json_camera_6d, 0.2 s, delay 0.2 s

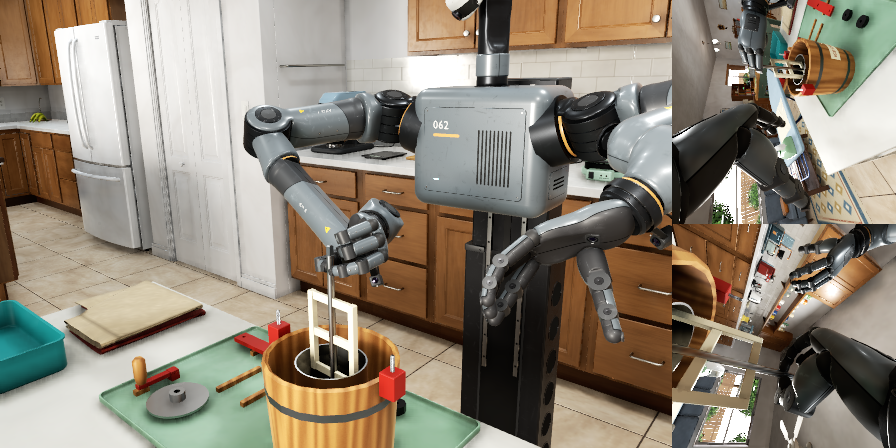R -14 59 753, -77 29 -57, 57 -12 -82, 0, tips 17 35 107, 25 54 109, 6 45 64, -14 42 56. L 225 100 585, -32 86 -41, 88 10 -47, 96, tips 17 13 122, 29 -106 123, 6 -107 125, -18 -107 121. Camera 576, -3 -96 -26
{"right": {"position": [-0.014, 0.059, 0.753], "rotation": [0.308, 0.949, 0.070, 0.566, -0.123, -0.815], "gripper": 0.000, "thumb": [0.017, 0.035, 0.107], "index": [0.025, 0.054, 0.109], "middle": [0.006, 0.045, 0.064], "ring": [-0.014, 0.042, 0.056]}, "left": {"position": [0.225, 0.100, 0.585], "rotation": [0.359, 0.508, 0.783, 0.878, 0.100, -0.468], "gripper": 0.096, "thumb": [0.017, 0.013, 0.122], "index": [0.029, -0.106, 0.123], "middle": [0.006, -0.107, 0.125], "ring": [-0.018, -0.107, 0.121]}}

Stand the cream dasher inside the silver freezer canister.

{"right": {"position": [-0.011, 0.138, 0.774], "rotation": [0.309, 0.949, 0.070, 0.566, -0.124, -0.815], "gripper": 0.000, "thumb": [0.021, 0.046, 0.102], "index": [0.024, 0.043, 0.101], "middle": [0.006, 0.045, 0.064], "ring": [-0.013, 0.042, 0.057]}, "left": {"position": [0.224, 0.100, 0.585], "rotation": [0.359, 0.508, 0.783, 0.878, 0.100, -0.468], "gripper": 0.096, "thumb": [0.017, 0.013, 0.122], "index": [0.029, -0.106, 0.124], "middle": [0.006, -0.107, 0.125], "ring": [-0.018, -0.107, 0.121]}}
